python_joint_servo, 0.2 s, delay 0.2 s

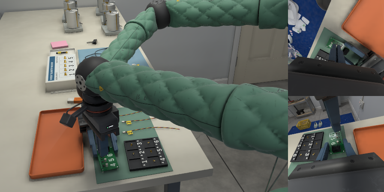R joints 83 43 -96 91 -37 41 -73, 851 -64 16, 2 89 -46, 100 -3 0, 45. L joints 96 22 -100 84 97 -82 75, 863 -25 51, -1 0 -100, 24 -97 0, 2. Torso joints 532. Camera 959 600 571, -27 -82 -50, -95 32 0
right.servo_j([1.442, 0.744, -1.677, 1.585, -0.645, 0.710, -1.274])
right.gripper.move(0.045)
left.servo_j([1.674, 0.376, -1.749, 1.463, 1.687, -1.427, 1.308])
left.gripper.move(0.002)
torso.move(0.532)

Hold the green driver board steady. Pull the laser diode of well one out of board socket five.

right.servo_j([1.454, 0.752, -1.679, 1.595, -0.650, 0.712, -1.258])
right.gripper.move(0.062)
left.servo_j([1.711, 0.436, -1.720, 1.522, 1.687, -1.413, 1.162])
left.gripper.move(0.000)
